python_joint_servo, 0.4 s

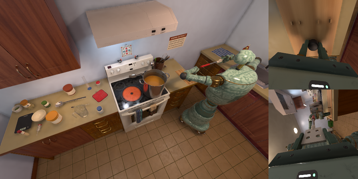R joints 90 78 -108 87 -26 98 -53, 412 -319 210, 0 100 0, 0 0 -100, 63. L joints 83 44 -98 120 -135 96 34, 376 167 18, 0 0 -100, -27 -96 0, 32. Torso joints 374. Base. Camera -396 1307 1234, 59 -19 -79, -34 -94 -3
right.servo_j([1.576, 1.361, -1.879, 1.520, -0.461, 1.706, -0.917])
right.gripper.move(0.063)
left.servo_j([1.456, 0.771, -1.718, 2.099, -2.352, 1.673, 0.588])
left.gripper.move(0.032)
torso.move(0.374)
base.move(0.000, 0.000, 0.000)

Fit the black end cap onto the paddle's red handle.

right.servo_j([1.572, 1.361, -1.879, 1.520, -0.452, 1.711, -0.925])
right.gripper.move(0.053)
left.servo_j([1.519, 0.800, -1.682, 2.148, -2.301, 1.717, 0.555])
left.gripper.move(0.001)
